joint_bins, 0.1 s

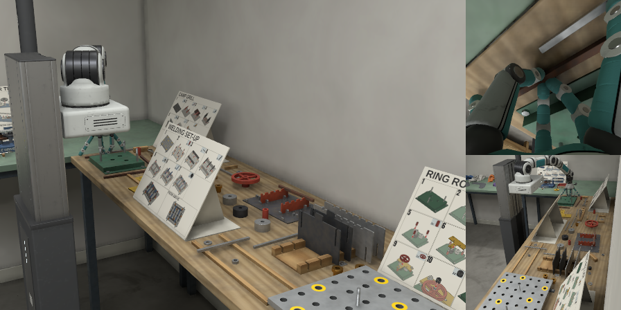R joints -70 83 43 0 53 159, 307 665 14, 0 0 -100, 1 -100 0, 6, tips 0 -11 146, 100 -32 140, 6 9 146, -6 9 146, -100 -32 140. Torso joints 865. Base. Camera -372 -1609 654, 50 83 -27, 86 -51 1

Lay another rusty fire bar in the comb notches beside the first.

128 126 129 128 128 128 0 128 128 128 127 128 129 128 128 128 128 128 128 126 128 127 128 128 128 128
